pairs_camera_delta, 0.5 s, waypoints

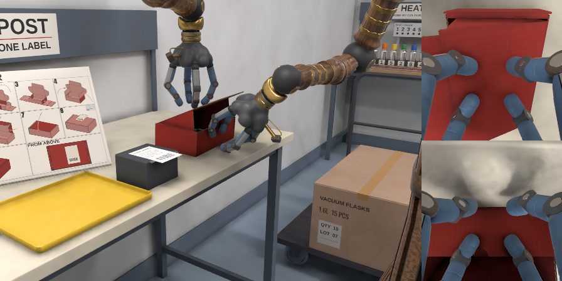R 42 -9 1314, -60 57 57, -80 -39 -45, 57, tips 0 -38 179, 38 0 179, 0 38 179, -38 0 179. L -59 -127 1313, 0 96 29, -97 7 -23, 56, tips 0 38 179, 37 0 179, 0 -38 179, -38 0 179. Base. Camera 1264, 0 -96 -29

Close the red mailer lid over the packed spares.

R: position x=+0 y=+0 z=+0 rotation rx=+0.0 ry=+0.1 rz=+0.1 grip=+3 thumb thumb_x=+0 thumb_y=+1 thumb_z=+0 index index_x=+0 index_y=+0 index_z=+0 middle middle_x=-2 middle_y=+4 middle_z=+1 ring ring_x=+0 ring_y=+0 ring_z=+0 | L: position x=+4 y=+10 z=-1 rotation rx=-0.1 ry=+0.0 rz=+0.0 grip=+1 thumb thumb_x=+0 thumb_y=+0 thumb_z=+0 index index_x=+4 index_y=-1 index_z=+0 middle middle_x=+1 middle_y=-1 middle_z=+0 ring ring_x=-1 ring_y=+0 ring_z=-1 | base forward=+0 left=+0 turn_left=+0.0
